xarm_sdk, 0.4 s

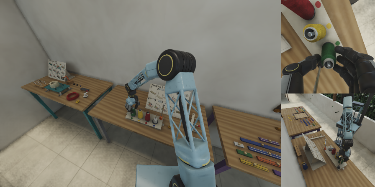R 662 305 96, 0 0 -100, -63 78 0, 44, tips 0 -33 176, 30 25 177, 0 35 179, -30 26 177. Base. Camera 25 206 828, 77 3 -64, 3 -100 0
arm.set_servo_cartesian([662.1, 305.3, 95.7, -180.0, -0.2, -141.1])
arm.set_gripper_position(246)
arm.move_thumb(0.0, -32.6, 176.3)
arm.move_index(30.3, 25.4, 176.8)
arm.move_middle(0.0, 34.8, 178.5)
arm.move_ring(-30.3, 25.7, 177.0)
base.move(0.0, 0.0, 0.0)

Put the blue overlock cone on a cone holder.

arm.set_servo_cartesian([662.1, 305.2, 95.7, -180.0, -0.3, -141.2])
arm.set_gripper_position(329)
arm.move_thumb(0.0, -41.3, 175.8)
arm.move_index(30.3, 37.7, 177.9)
arm.move_middle(0.0, 40.3, 177.6)
arm.move_ring(-30.3, 37.5, 178.0)
